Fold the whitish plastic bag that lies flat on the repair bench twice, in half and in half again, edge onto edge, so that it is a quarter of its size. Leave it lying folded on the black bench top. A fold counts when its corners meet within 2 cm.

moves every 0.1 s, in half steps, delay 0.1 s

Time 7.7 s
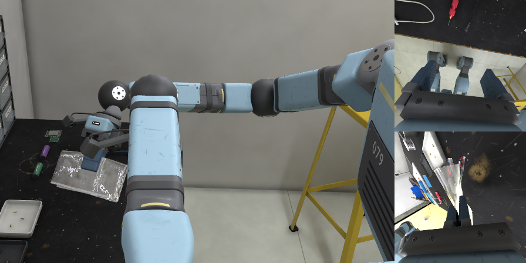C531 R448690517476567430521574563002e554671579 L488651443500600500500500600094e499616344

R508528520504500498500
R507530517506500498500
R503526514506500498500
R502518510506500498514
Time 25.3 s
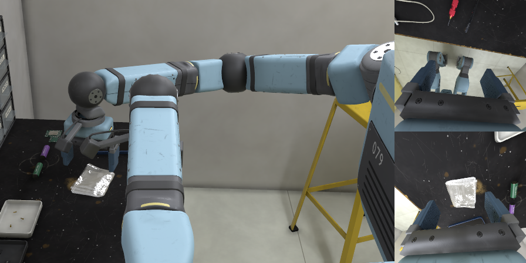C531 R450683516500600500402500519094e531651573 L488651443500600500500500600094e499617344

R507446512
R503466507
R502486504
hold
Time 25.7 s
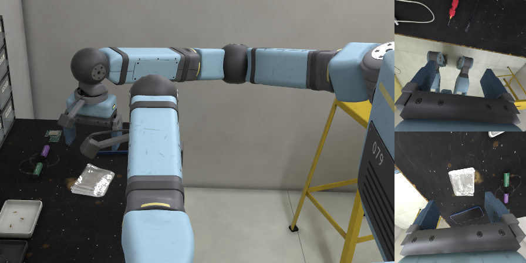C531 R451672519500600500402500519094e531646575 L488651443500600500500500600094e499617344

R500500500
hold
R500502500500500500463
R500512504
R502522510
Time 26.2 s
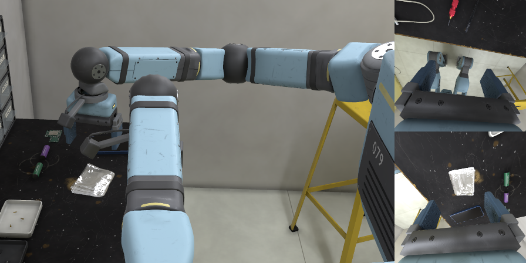C531 R451672519500600500402500519081e531646575 L488651443500600500500500600094e499617344

R502536516
R502546521
R503552523
R503552523500498500500
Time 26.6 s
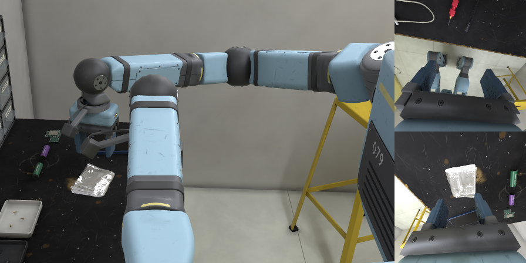C531 R452681523500600500402500519057e534648577 L488651443500600500500500600094e499617344

R502552521
R499550520
R497550514
R493548509
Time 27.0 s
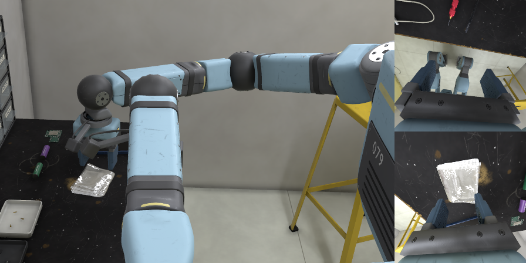C531 R452693527500600500402500518057e537652578 L488651443500600500500500600094e499617344

R494538502
R498528501
R500520500
R500516500
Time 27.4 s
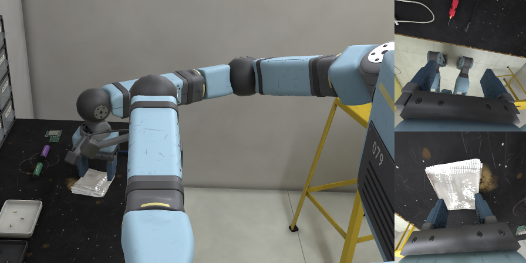C531 R451701528500600500402500518057e538655577 L488651443500600500500500600094e499617344

R500510500
hold
hold
R500492500
R499476498500500500503
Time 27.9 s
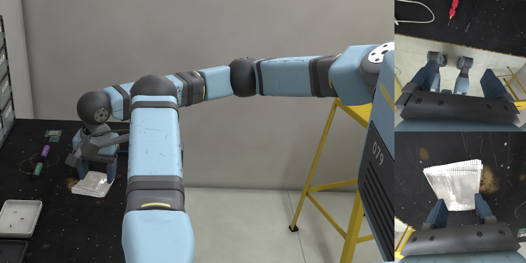C531 R451702528500600500402500518057e538656577 L488651443500600500500500600094e499617344

R499458487e493480503
R501446471
R501448454
R500460442
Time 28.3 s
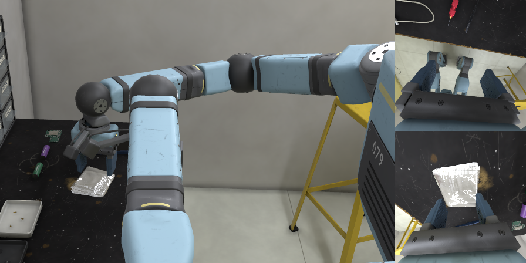C531 R451694525500600500402500518060e536652577 L488651443500600500500500600094e499617344

R501474450
R502484467
R499492483
hold
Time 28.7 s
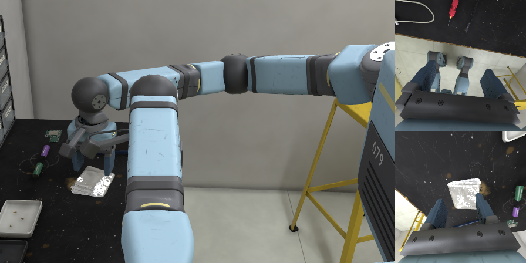C531 R451687515500600500402500518060e532652573 L488651443500600500500500600094e499617344

R500500500
hold
hold
R498508501
R494520502
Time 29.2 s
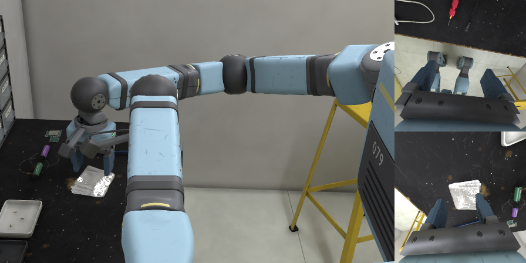C531 R451687514500600500402500518060e531652572 L488651443500600500500500600094e499617344

R492534501
R490542502
R490542502
R490538502
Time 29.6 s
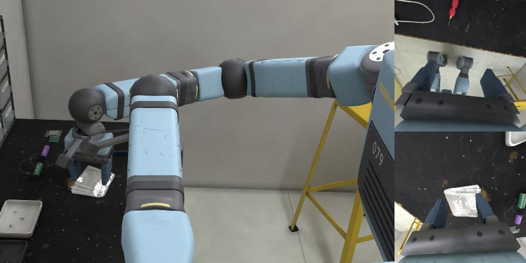C531 R449695514500600500402500518060e531654571 L488651443500600500500500600094e499617344

R494530500
R497524499
R500518500
R501514502
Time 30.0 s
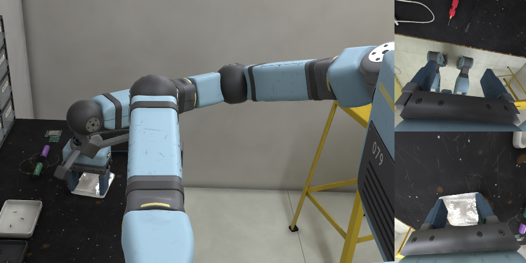C531 R448701514500600500402500518060e531657570 L488651443500600500500500600094e499617344

R500508500
hold
hold
R500492500
R500478500500500500534
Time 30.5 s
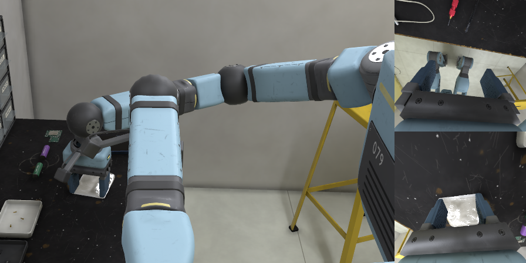C531 R448702514500600500402500518060e531658569 L488651443500600500500500600094e499617344

R501458502
R502440506
R506428510
R511424515e502464521
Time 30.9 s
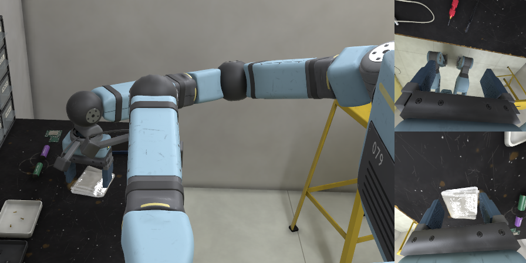C531 R448693515500600500402500518085e531655571 L488651443500600500500500600094e499617344

R511426517
R511430515
R508446510
R505466507
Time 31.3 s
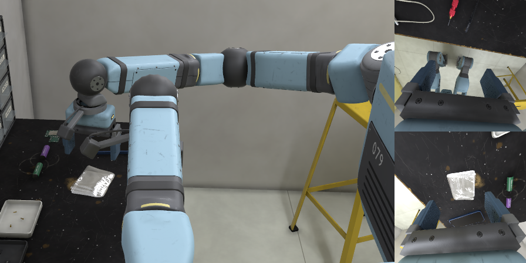C531 R451677518500600500402500518094e531647575 L488651443500600500500500600094e499617344

R502486504
hold
hold
R500500500
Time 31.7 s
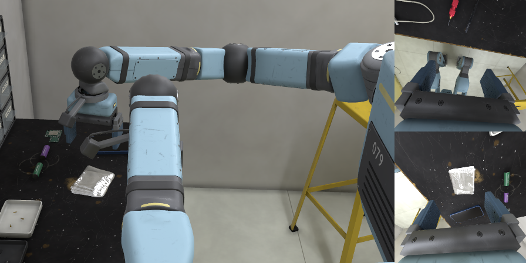C531 R451672519500600500402500518094e532646575 L488651443500600500500500600094e499617344

R500502500500500500477
R499510498
R500522496
R501536491
R500548489
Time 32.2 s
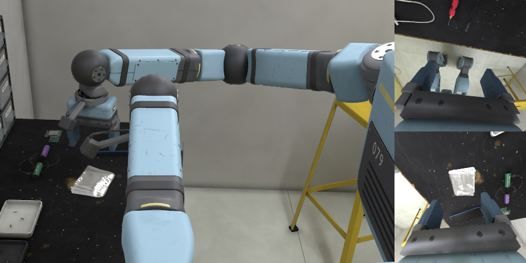C531 R451675519500600500402500518071e532647575 L488651443500600500500500600094e499617344

R499554487500502500500
R499554487
R497554488
R498552490
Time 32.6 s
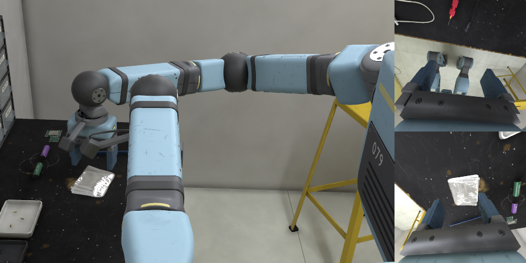C531 R451686516500600500402500519071e532652573 L488651443500600500500500600094e499617344

R495550493499500503500
R493546499
R494536500501500502500
R496526502
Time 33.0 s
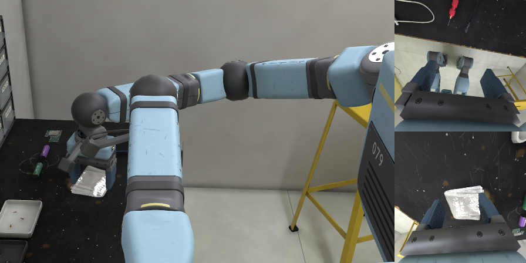C531 R450697515499600500402500519071e533656572 L488651443500600500500500600094e499617344

R498520501
R500516500
hold
hold
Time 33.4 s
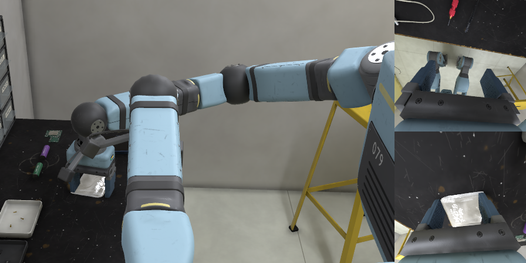C531 R450702515499600500402499519071e533658571 L488651443500600500500500600094e499617344

R500504500500500500479
hold
hold
hold
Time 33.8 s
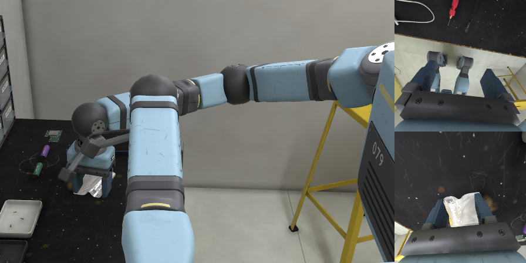C531 R450702515498600500402498519050e533658571 L488651443500600500500500600094e499617344

R500502500
R500490500
R500476500499500498540
R501456502499500498540e494476507
